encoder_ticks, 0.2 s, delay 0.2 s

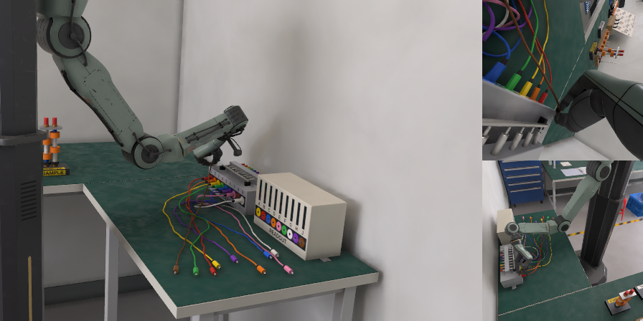R joints 18 31 79 50 -103 -151, 710 -25 109, 71 29 -64, -56 79 -26, 0, tips 19 43 148, 21 69 151, 8 54 76, -14 52 68. Torso joints 640. Base. Camera -918 -1265 663, 80 54 -26, 58 -81 8
2253,2396,2948,2612,874,327,0,19,43,148,21,69,151,8,54,76,-14,52,68,640,0,0,2048

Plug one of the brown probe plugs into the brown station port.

2253,2394,2941,2610,880,321,0,19,46,148,22,64,149,8,54,79,-14,50,71,640,0,0,2048
